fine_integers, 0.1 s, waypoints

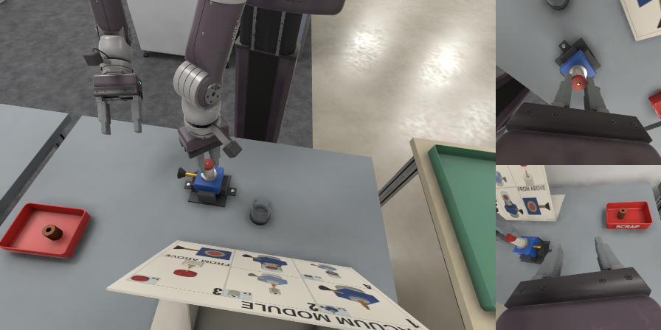R 486 -204 985, 74 35 -57, 42 -91 0, 61. L 487 12 949, 1 0 -100, 77 -63 1, 26. Base. Camera 806 182 1449, -56 -13 -82, -30 95 6
48555,-20418,98501,-25550,-5667,-13366,6101,48710,1182,94886,28364,13429,114,2611,0,0,0

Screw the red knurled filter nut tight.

48535,-20414,98512,-25549,-5668,-13368,6101,48645,1229,94869,30194,8564,92,2110,-3,13,-2
